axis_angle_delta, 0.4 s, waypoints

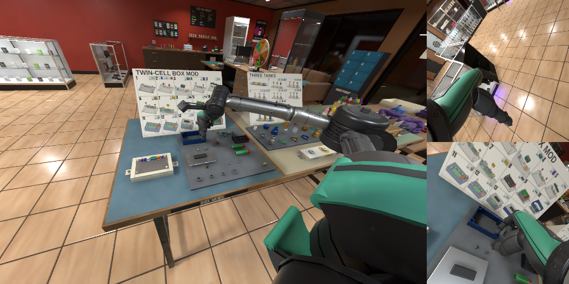R 531 -371 69, 4 -2 -100, 92 -39 4, 9, tips 15 30 124, 15 64 125, 6 44 74, -10 40 66, -21 39 59. L 477 360 297, 0 0 -100, -85 -53 0, 96, tips 15 12 123, 21 -106 124, 4 -106 125, -13 -107 122, -28 -104 102. Base. Head -40 30. Camera 130 -58 400, 59 -56 -59, -64 -76 9

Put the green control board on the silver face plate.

right position: -0.2 -14.4 -1.7; rotation: -0.17 -0.28 -0.94 2.2; thumb: 0.0 0.0 0.0; index: 0.0 0.1 0.0; middle: 0.0 0.0 0.0; ring: 0.0 0.0 0.0; little: 0.1 0.0 -0.1
left position: 0.0 0.0 0.0
base: 0.0 0.0 0.0
